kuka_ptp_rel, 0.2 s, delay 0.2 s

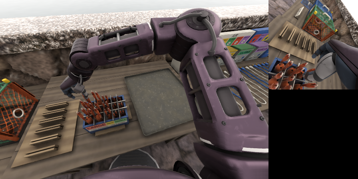R joints 114 1 -97 101 104 -43 14, 345 216 222, 0 0 -100, 6 100 0, 27, tips 13 12 105, 12 66 105, 5 37 62, -9 34 55, -18 34 49. Torso joints 637. Base. Head -1 50. Camera 128 -3 521, 64 -2 -77, -3 -100 0

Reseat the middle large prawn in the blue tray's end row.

PTP_REL {A1 -0.43, A2 -0.32, A3 -0.69, A4 0.28, A5 -1.06, A6 0.72, A7 0.73}
GRIP(27.1)
